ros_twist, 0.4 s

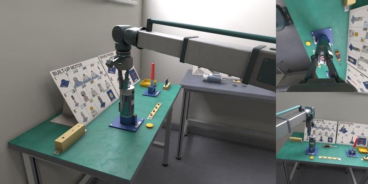R 807 -271 211, 0 0 -100, 99 -15 0, 8. Base. Camera 452 498 500, 33 -88 -35, -93 -35 2

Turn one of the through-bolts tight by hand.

twist: {linear: {x: 0.011, y: -0.008, z: 0.000}, angular: {x: 0.00, y: -0.01, z: -1.37}}
gripper: {position: 0.000}
cmd_vel: {linear: {x: 0.000, y: 0.000}, angular: {z: 0.000}}
